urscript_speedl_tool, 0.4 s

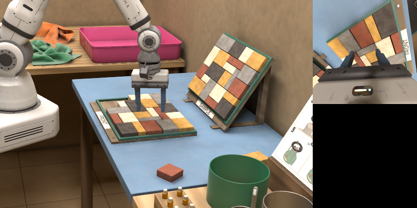R 11 590 1455, 6 100 1, -99 6 9, 65. Camera 661, 2 37 93, 100 -5 0

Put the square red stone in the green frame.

speedl(in_tool([0.236, -0.072, 0.002, -0.05, 0.02, 0.46]), a=5)
rq_move(104)
